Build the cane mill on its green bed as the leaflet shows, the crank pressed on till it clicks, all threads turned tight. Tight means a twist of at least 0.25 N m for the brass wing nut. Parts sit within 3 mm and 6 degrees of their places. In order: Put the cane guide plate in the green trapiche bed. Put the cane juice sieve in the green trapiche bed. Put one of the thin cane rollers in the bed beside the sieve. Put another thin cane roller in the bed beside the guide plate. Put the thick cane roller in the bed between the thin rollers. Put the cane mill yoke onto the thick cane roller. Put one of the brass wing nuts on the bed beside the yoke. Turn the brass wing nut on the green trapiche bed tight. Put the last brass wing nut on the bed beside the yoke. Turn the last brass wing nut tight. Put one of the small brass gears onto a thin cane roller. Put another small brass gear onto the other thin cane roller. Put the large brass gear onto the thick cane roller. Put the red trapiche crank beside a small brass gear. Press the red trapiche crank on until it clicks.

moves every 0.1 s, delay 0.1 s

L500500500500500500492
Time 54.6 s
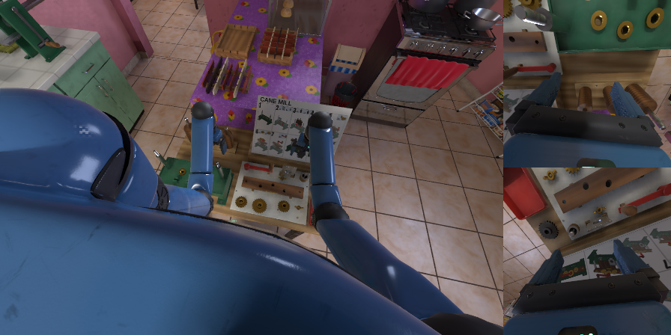C563 R559682360500600500409500541094e557635281 L457682372500600500409500541094e457649296

L500497507503500500500
L501492518507500500469
L502488529506500500500
L502485537503500500462
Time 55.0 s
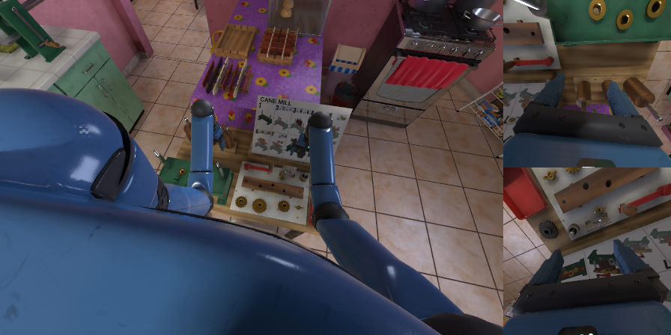C563 R559682360500600500409500541094e557635281 L458680377500600506409497541073e457648297

L502484541
L502486543499500500500
L502491537497500500500
L501499526494500500500
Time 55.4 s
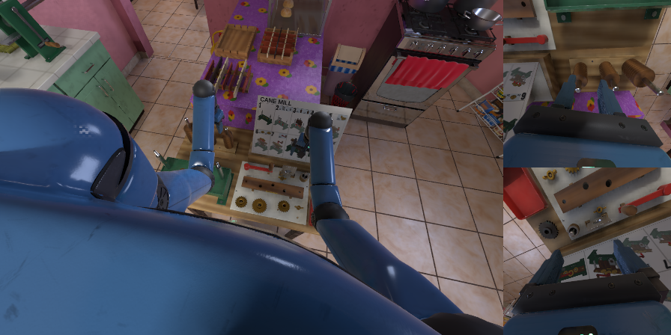C563 R559682360500600500409500541094e557635281 L459674395500600506409498541042e457642313

R500499499 L500503514495500500500
L500501505
hold
hold
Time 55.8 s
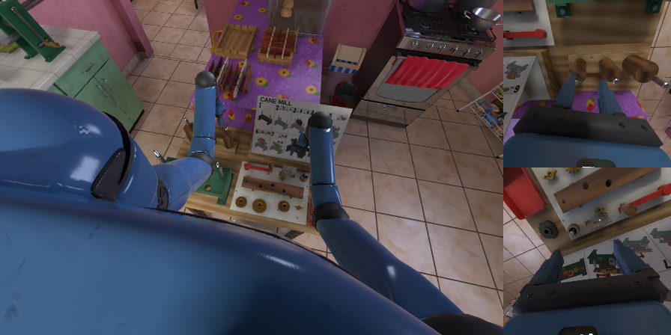C563 R559682360500600500409500541094e557635280 L459675401500600500409500541042e458636323

hold
hold
B500501501
B499505509
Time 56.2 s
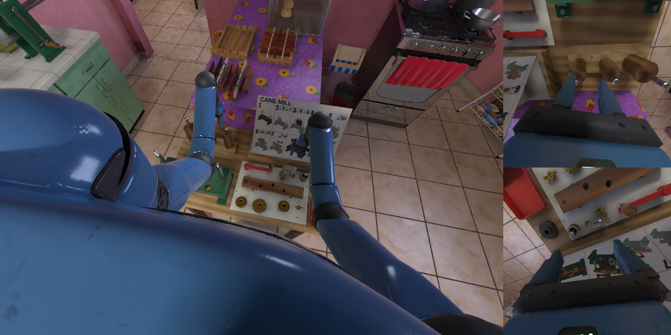C563 R559682360500600500409500541094e557635281 L459675401500600500409500541042e458636323

B497512523
B496521538
B494528550
B492534560
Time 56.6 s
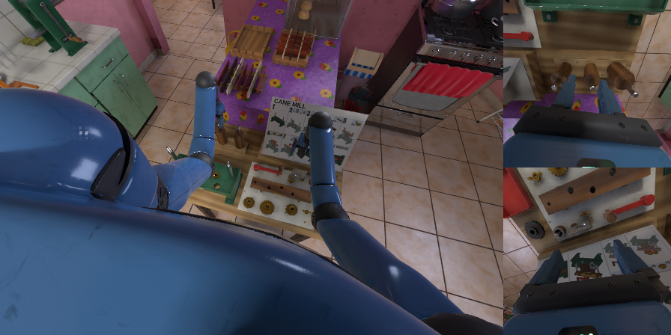C563 R558682360499600500409499541094e557635280 L458674401499600501409499541042e459636324

B491537567
B491538570
B490537569
B490536566
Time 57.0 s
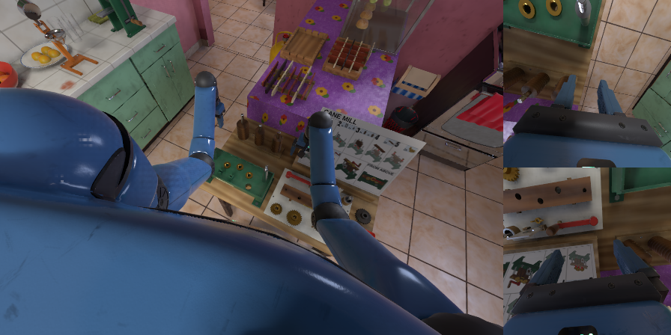C563 R559682359500600500409500541094e557635280 L459675400500600500409500541042e458636322

B492532558
B494526548
L502499500 B496519536
B498511520
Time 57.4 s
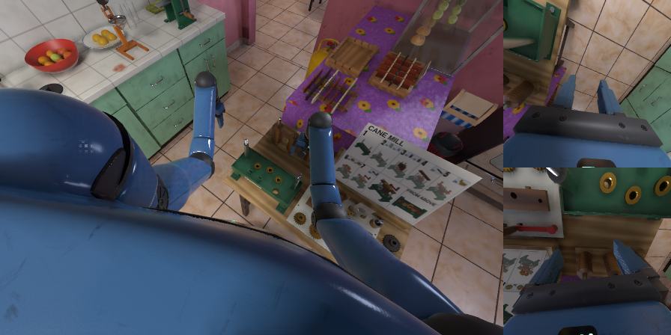C563 R560682360501600500409501541094e560635279 L459675400500600500409500541042e462636323

hold
hold
hold
hold
